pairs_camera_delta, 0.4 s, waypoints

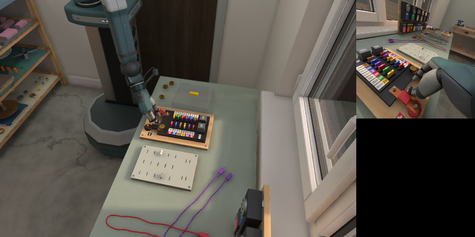R -85 -3 1090, 48 60 64, -2 74 -68, 12, tips 15 27 125, 15 65 125, 6 44 74. Base. Camera 1533, -1 -68 -73

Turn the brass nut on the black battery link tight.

position x=+6 y=+3 z=-42 rotation rx=+0.0 ry=+0.7 rz=+0.7 grip=+1 thumb thumb_x=+0 thumb_y=-1 thumb_z=+0 index index_x=+0 index_y=+0 index_z=+0 middle middle_x=+0 middle_y=+0 middle_z=-1 | base forward=+0 left=+0 turn_left=+0.0
